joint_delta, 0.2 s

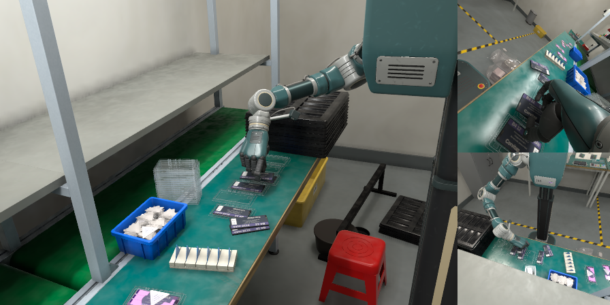R joints 30 43 -59 100 81 -61 -62, 391 -58 36, -1 2 -100, -15 99 2, 23, tips 17 20 107, 17 72 108, 6 44 64, -10 41 57, -21 41 52. Torso joints 754. Base. Camera 9 900 598, 41 -81 -42, -90 -42 -6

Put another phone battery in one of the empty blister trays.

R481562535486551511449485t500507498i501492497m500501499r500500500l500501499 B500500500
